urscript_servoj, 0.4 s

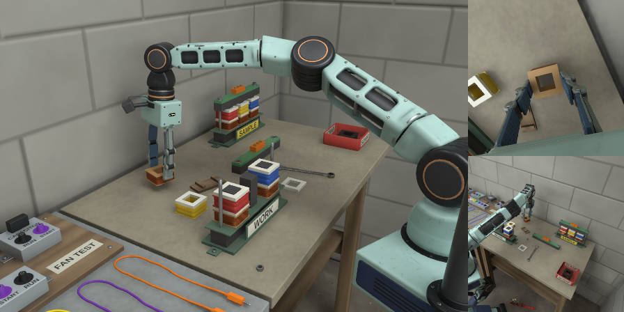R joints -4 64 61 50 -48 83 -52, 620 314 55, 0 9 -100, 99 13 1, 56. Torso joints 220. Base. Camera -319 717 530, 76 -51 -40, -56 -83 0
servoj([-0.0734, 1.1238, 1.0572, 0.8747, -0.8405, 1.4472, -0.9025])
rq_move(152)
set_torso([0.220])
set_base([0.000, 0.000, 0.0000])

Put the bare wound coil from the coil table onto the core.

servoj([0.1067, 0.9237, 1.1531, 1.2243, -0.7624, 1.4122, -0.8525])
rq_move(163)
